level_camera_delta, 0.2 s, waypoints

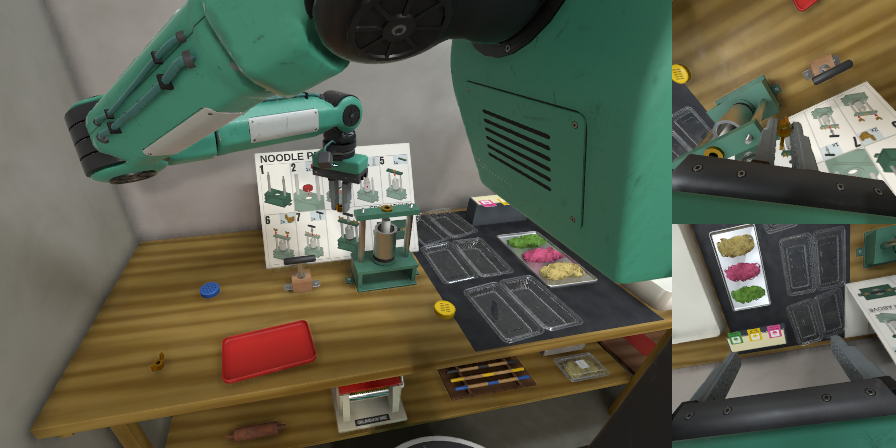R 442 220 854, 0 100 0, -99 0 -17, 110. L 5 357 665, 1 100 2, -88 0 47, 16. Base. Camera 1346, -1 52 85, 100 2 0

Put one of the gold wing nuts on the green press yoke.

R500500500500500500500 L540485505500502500484 B500500500
